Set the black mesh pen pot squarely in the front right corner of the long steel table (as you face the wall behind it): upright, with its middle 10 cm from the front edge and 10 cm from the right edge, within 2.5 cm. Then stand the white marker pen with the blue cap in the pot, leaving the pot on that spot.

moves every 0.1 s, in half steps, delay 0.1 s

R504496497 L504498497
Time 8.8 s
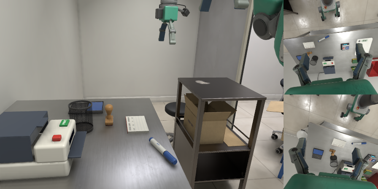C519 R524519471500600500524500403116e583416433 L541492373500600500524500403116e598423311

R490504490499498502500
R471514479498494503500
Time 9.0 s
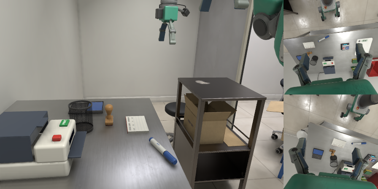C519 R524519471500600500524500403116e583416433 L541492373500600500524500403116e598423311

R449526469498492508500
R432534458497490510500
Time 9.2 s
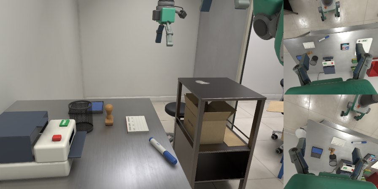C519 R518522467497600499527499404116e579417434 L542492373500600500524500403116e598423311

R423538453496488511500
R420540451495486513500e442534509
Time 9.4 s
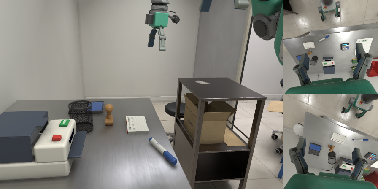C519 R509527462494600497531499405116e574420435 L541492373500600500524500403116e598423311

R420540451495486513500e441538508
R419540448493488512500e441540508
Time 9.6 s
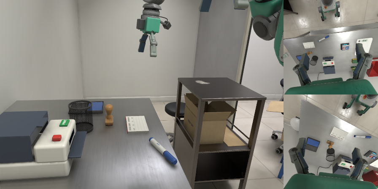C519 R500532457490599495537499407116e568424435 L541492373500600500524500403116e598423311

R419540448493488512500
R418542450495486513500
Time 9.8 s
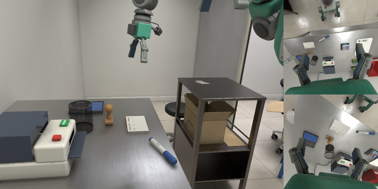C519 R491537451487599492541498409116e561428436 L541492373500600500524500403116e598423311

R418540450495486513500
R418540450495488513500
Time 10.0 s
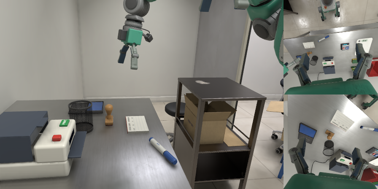C519 R482541446483598489546498411116e555433437 L541492373500600500524500403116e598423311

R422540452495488513500
R425538454495488513500e449562501
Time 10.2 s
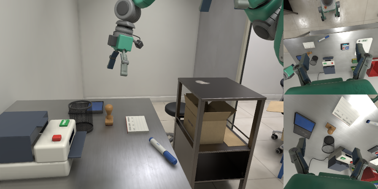C519 R473546441480597487550498413116e550439438 L541492373500600500524500403116e598423311

R432532458495488513500e455562498
R441528462496490511500
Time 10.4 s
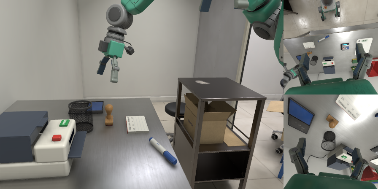C519 R467550437477596485553499415116e547443437 L541492373500600500524500403116e598423311

R451522468497492510500
R461516476496494507500
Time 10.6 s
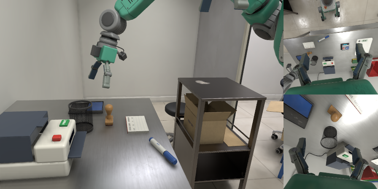C519 R459554433474595482556500417116e542451437 L541492373500600500524500403116e599423311

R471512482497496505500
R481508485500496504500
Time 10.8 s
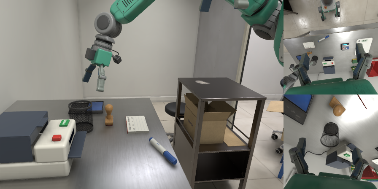C519 R456556431473594480558499418116e540454438 L541492373500600500524500403116e599423311

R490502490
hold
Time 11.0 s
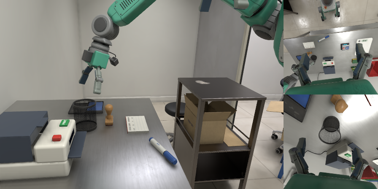C519 R454556430473594480559500419116e539456437 L541492373500600500524500403116e599423311

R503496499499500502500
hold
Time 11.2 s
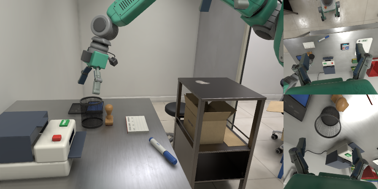C519 R454556429472594480559500419116e539456437 L541492373500600500524500403116e599423311

hold
R512502511
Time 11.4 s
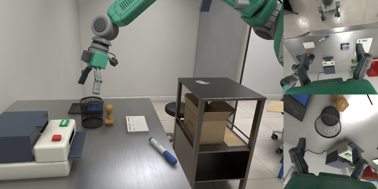C519 R454556430472594480559500419116e539456438 L541492373500600500524500403116e599423311

R524510532
R527526542
